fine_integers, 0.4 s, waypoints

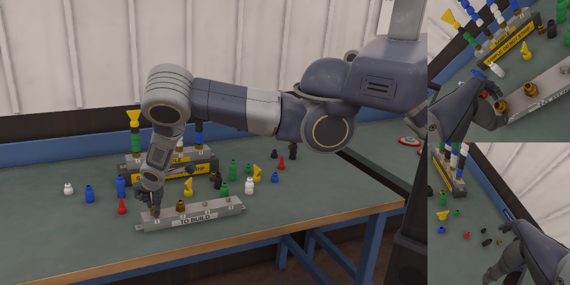R 408 -417 1107, 0 0 -100, 100 0 0, 96, tips 15 -12 123, 24 105 124, 6 106 125, -10 40 66, -21 39 60. L 559 256 910, 2 -1 -100, -90 44 -2, 40, tips 15 -19 125, 24 -74 125, 6 -74 125, -10 -40 66, -21 -39 60. Base. Camera -221 866 1555, 61 -68 -40, -74 -67 2
40774,-41721,110665,-22187,-22192,14,9600,1508,-1230,12298,2390,10536,12436,588,10631,12533,-989,4012,6608,-2120,3882,5982,55862,25647,91043,-16513,26547,-300,4019,1492,-1914,12455,2371,-7422,12547,620,-7444,12529,-968,-4028,6574,-2130,-3872,5954,0,0,0

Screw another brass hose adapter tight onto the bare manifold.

40764,-41740,110660,-22184,-22205,6,9600,1492,-1200,12307,2354,10552,12429,544,10632,12533,-996,4015,6583,-2115,3898,5978,55950,25648,91140,-20580,23484,-262,3995,1530,-1857,12453,2358,-7483,12554,617,-7481,12508,-970,-4032,6510,-2067,-3867,5916,5,5,-2
